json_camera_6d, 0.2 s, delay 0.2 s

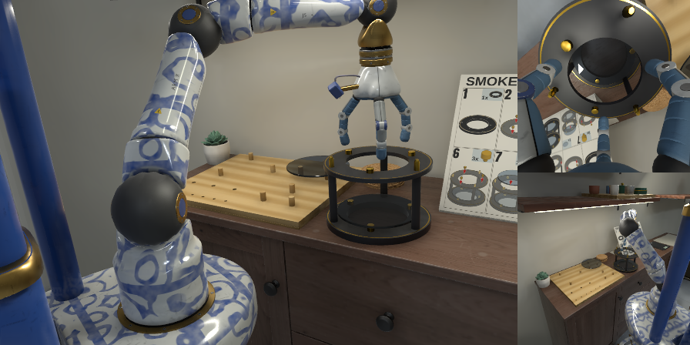R 231 -60 894, 10 94 33, 12 -34 93, 117, tips 0 -67 147, 58 33 146, -58 33 146. Base. Camera 431, -9 -94 -33
{"arm": {"position": [0.231, -0.060, 0.894], "rotation": [-0.989, 0.050, 0.142, 0.116, -0.342, 0.933], "gripper": 0.117, "thumb": [0.000, -0.067, 0.147], "index": [0.058, 0.033, 0.146], "middle": [-0.058, 0.033, 0.146]}, "base": [0.000, 0.000, 0.000]}

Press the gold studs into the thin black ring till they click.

{"arm": {"position": [0.232, -0.057, 0.897], "rotation": [-0.920, -0.042, 0.390, 0.380, -0.341, 0.860], "gripper": 0.117, "thumb": [0.000, -0.067, 0.147], "index": [0.058, 0.033, 0.146], "middle": [-0.058, 0.033, 0.146]}, "base": [0.000, 0.000, 0.000]}
